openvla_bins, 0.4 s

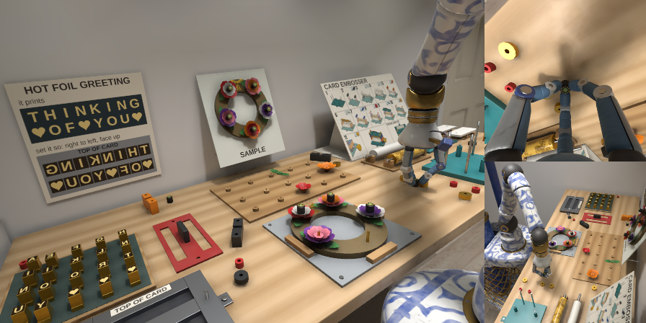R 444 44 697, 10 94 31, -85 -8 51, 11, tips 0 -15 146, 13 7 146, -10 6 146. Base. Camera 344, -9 -94 -32

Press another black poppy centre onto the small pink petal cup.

78 110 91 129 128 128 1 128 128 129 128 128 128 128 128 128 128 128 128
